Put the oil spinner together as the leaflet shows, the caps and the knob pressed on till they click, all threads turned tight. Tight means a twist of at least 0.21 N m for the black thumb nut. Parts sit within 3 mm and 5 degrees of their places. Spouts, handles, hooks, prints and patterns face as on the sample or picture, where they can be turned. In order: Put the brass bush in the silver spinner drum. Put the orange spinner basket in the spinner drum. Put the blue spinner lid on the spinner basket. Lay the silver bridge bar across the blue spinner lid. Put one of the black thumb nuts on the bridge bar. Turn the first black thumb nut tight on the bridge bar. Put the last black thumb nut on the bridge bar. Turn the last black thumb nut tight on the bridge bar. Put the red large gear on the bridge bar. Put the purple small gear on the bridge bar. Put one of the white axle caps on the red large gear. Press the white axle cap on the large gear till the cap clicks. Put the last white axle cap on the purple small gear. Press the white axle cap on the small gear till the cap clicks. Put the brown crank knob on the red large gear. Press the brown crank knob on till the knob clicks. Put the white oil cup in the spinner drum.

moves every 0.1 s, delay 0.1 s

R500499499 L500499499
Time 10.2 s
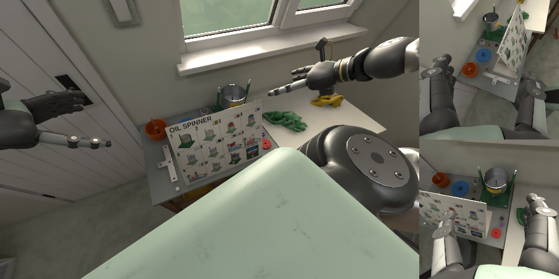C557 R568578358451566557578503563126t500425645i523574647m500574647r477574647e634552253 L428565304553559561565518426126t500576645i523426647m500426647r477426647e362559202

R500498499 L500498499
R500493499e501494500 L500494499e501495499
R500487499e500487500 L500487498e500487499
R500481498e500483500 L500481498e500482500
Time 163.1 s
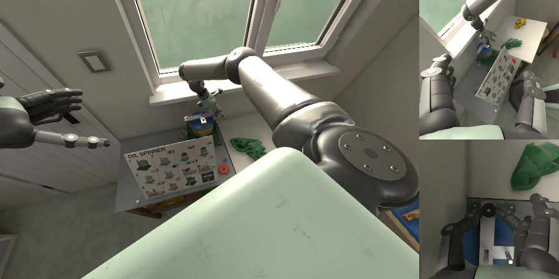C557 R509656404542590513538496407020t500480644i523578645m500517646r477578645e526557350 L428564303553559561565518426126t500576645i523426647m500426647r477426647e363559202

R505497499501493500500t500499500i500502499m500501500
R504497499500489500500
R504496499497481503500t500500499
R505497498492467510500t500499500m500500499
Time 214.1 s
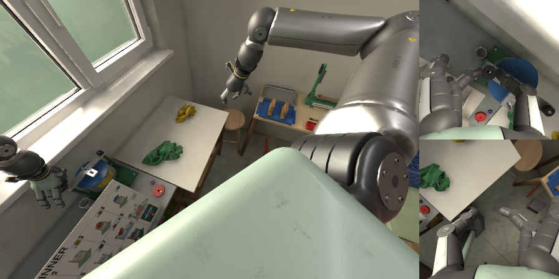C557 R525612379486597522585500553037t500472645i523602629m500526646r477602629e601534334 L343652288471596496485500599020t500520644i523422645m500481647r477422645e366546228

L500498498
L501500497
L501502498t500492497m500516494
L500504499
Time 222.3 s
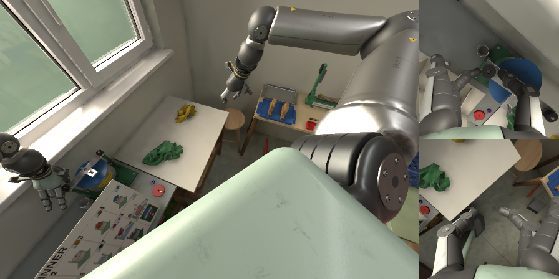C557 R525612379486597522585500553037t500472645i523602629m500526646r477602629e601534333 L344655288477596486460504592030t500525645i523415642m500477646r477412641e368552234

L497502499500446500500r500490492e518500540
L498501499500465500500i500484487r500493495
L499498499500487500500i500488490
hold
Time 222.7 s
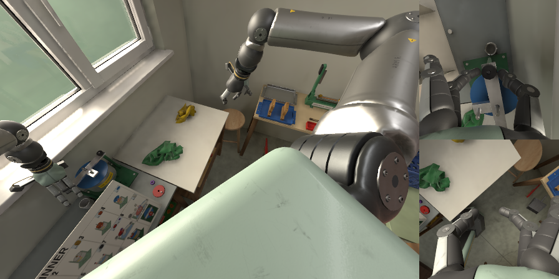C557 R525612379486597522585500553037t500472645i523602629m500526646r477602629e601534333 L343656288487596476420504560031t500525645i523405636m500477646r477406637e373553243

Li500494495r500496497
Li500495495r500496497
Li500497497r500496497
L500500499500502501500t500497500i500497497m500502500r500495495
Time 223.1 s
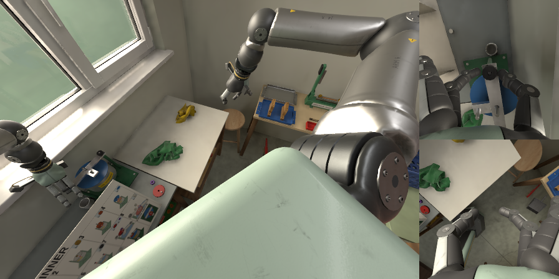C557 R525612379486597522585500553037t500472645i523602629m500526646r477602629e601535334 L343656288487596476420504559031t500525645i523401632m500477646r477402633e373553244

L500499499500504501500t500495500m500504500
L500499499500507501500
L500499498500511500500t500496500m500504500
L501499498500522500500t500497499m500506498r500500501e496490495
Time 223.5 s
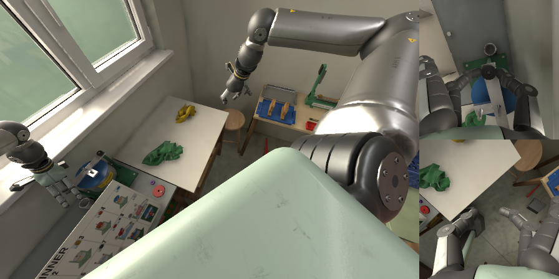C557 R525612379486597522585500553037t500472645i523602629m500526646r477602629e601534333 L343656288484596477425503566024t500521645i523402633m500479646r477398629e372552243

L502499498500540500500t500490496i500499499m500516494r500503503
L504500497500552500500t500483493i500502502m500527488r500506505e488490474
L503499496501556500500t500482492i500505504m500528487r500506505e484500461
L502499496501557500500t500481492i500506504m500528487r500506505e485502458
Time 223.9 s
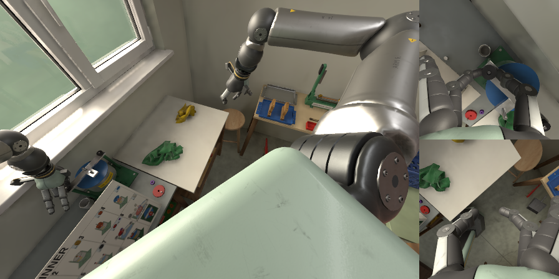C557 R525612379486597522585500553037t500472645i523602629m500526646r477602629e601534333 L344656288473596493487504599020t500520644i523404635m500482646r477402633e367548231

L501499495500557500500i500506504r500506505e489496461
L500499496501557503500i500505503r500507505e490500457
L499499496506554508500i500507504r500507505e491504447
L498499496508542510500i500507504r500506504e495506451
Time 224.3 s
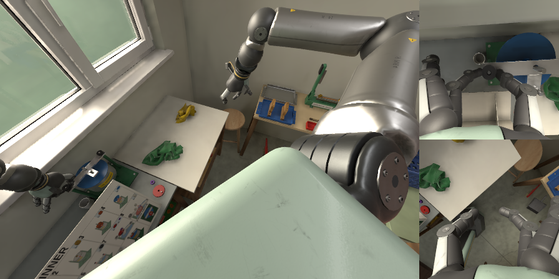C557 R525612379486597522585500553037t500472645i523602629m500526646r477602629e601535333 L344657287473595515557504582019t500519644i523410639m500482646r477409638e363547217

L498498497505522506500i500507504r500506503e499503474
L499498499502507502500i500506503r500503502
Lr500503502
L499498500i500503501m500527488r500504502
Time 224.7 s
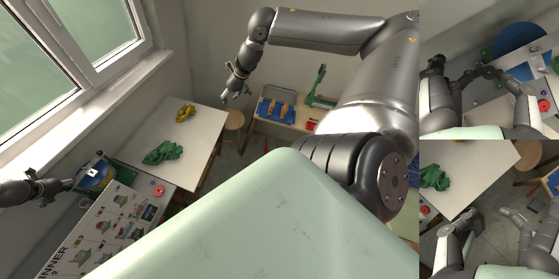C557 R525612380486597522585500553037t500472645i523602629m500526646r477602629e601534334 L344656287472592529579504562019t500520644i523419644m500482646r477414642e362548204

L499498500500499499500t500489496i500501500m500517494r500502501
L498497500499496498500t500498499i500499499m500503499r500499499
L498497500497492497500t500501500i500498499m500500499r500497498e500503512
L499497501495488495500m500499500
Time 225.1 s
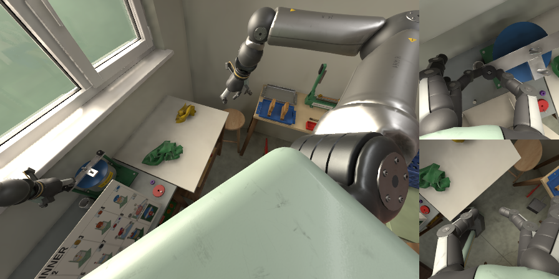C557 R525612380486597522585500553037t500472645i523602629m500526646r477602629e601534334 L344656287473592527577503564021t500521644i523420644m500482646r477416643e362548204

L500497501495479494500t500500499
L501497501496462494500m500499500
L503498501497449495500t500501500m500498500
L502498502498445498500t500501500
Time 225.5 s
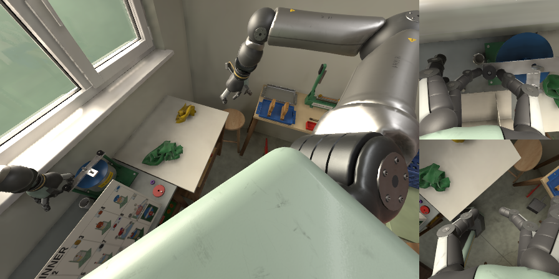C557 R525612380486597522585500553037t500472645i523602629m500526646r477602629e601534334 L344655288473596510543502590025t500523644i523418643m500479646r477415642e363549214

Re498498501 L501499502499444499500e512507546
L500499502499444500500i500494497m500499500r500495497
L499500501499443500500t500501500i500491495m500499500r500492495e517506544
L499502500500443500500i500491495e518500544
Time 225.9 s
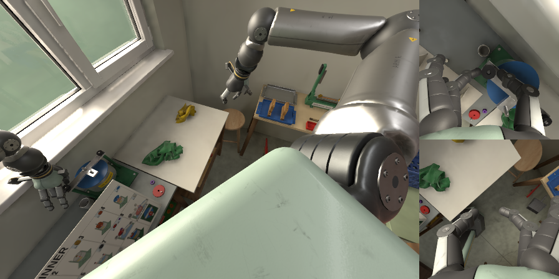C557 R525612379486597522585500553037t500472645i523602629m500526646r477602629e601534333 L344655288478596484452504588028t500524644i523414641m500478646r477411639e369553236

L497501500500453500500i500492495r500493495e517499536
L497499500500475500500t500501500i500491493m500499500r500493495
L499498499500493500500i500491493r500492494
hold
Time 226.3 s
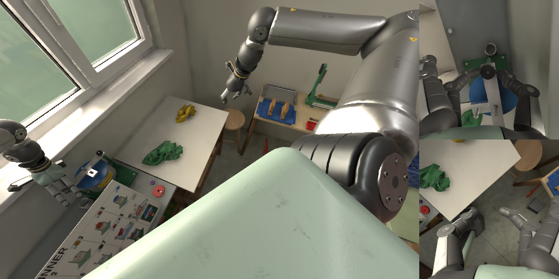C557 R525612379486597522585500553037t500472645i523602629m500526646r477602629e601534333 L343655288487596476419504559030t500524644i523405635m500477646r477403634e373552244

Li500496497
Li500497498r500498498
hold
L501499499i500498499
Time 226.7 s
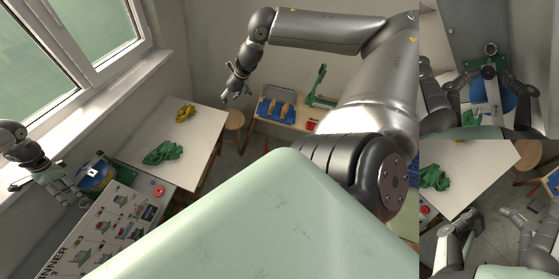C557 R525612379486597522585500553037t500472645i523602629m500526646r477602629e601534333 L343655289487596476419504559030t500525644i523399630m500477646r477399631e373552244

Lr500497497
hold
Li500498498
Li500498498
Lr500497497
L501500498500502501500t500497500m500504500
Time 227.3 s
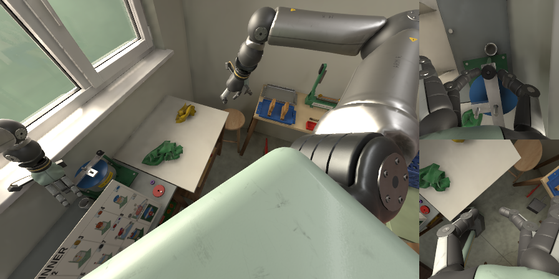C557 R525612379486597522585500553037t500472645i523602629m500526646r477602629e601534333 L343655289487596476419504559030t500525644i523399631m500477646r477400632e373552244

L501500498500505501500
L501500498500509500500t500496501i500498498
L501500498500514500500m500499500r500497497
L502500498500529500500t500498500m500505499
